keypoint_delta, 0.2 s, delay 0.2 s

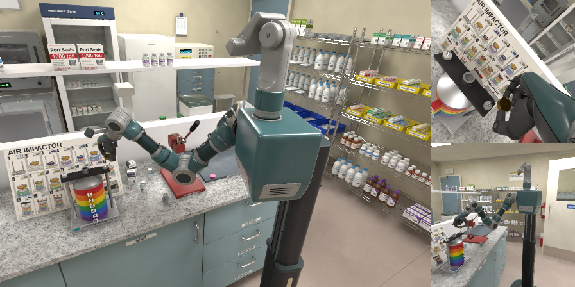R -408 529 874, 0 100 -1, -75 1 66, 13, tips 17 26 106, 18 64 108, 6 44 67, -10 41 60, -22 41 54. Base. Camera 789, 2 45 89, 100 -5 0

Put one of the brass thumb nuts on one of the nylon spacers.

R500501498496500504503500498t500501499i500496499m500500500r500500500l500500500
